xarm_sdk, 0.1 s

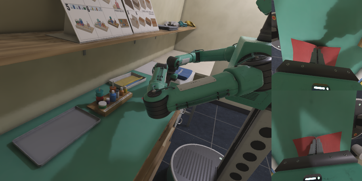R 494 -102 41, 0 1 -100, -100 2 0, 2. L 500 119 41, -1 0 -100, 100 -1 -1, 2. Base. Camera 231 948 546, 40 -78 -48, -86 -50 10
right.set_servo_cartesian([494.2, -101.8, 41.1, 179.8, 0.5, -91.2])
right.set_gripper_position(19)
left.set_servo_cartesian([500.0, 118.6, 40.6, -179.7, -0.2, 89.2])
left.set_gripper_position(19)
base.move(0.0, 0.0, 0.0)

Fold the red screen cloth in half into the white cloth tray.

right.set_servo_cartesian([494.2, -102.4, 58.7, 179.8, 0.5, -91.2])
right.set_gripper_position(0)
left.set_servo_cartesian([500.6, 118.3, 58.4, -179.7, -0.2, 89.2])
left.set_gripper_position(0)
